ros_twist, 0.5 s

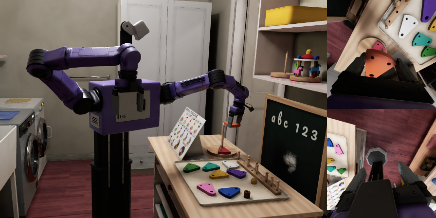R 386 -175 1259, 0 0 -100, 0 -100 0, 94. L 175 715 1035, -16 -3 -99, 10 -100 1, 82. Base. Camera 1382 -738 1505, -79 58 -21, 59 81 3

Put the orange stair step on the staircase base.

right_twist: {linear: {x: 0.000, y: 0.000, z: 0.000}, angular: {x: 0.00, y: 0.00, z: 0.00}}
right_gripper: {position: 0.094}
left_twist: {linear: {x: -0.062, y: 0.043, z: 0.024}, angular: {x: 0.00, y: -0.01, z: 0.22}}
left_gripper: {position: 0.072}
cmd_vel: {linear: {x: 0.000, y: 0.000}, angular: {z: 0.000}}
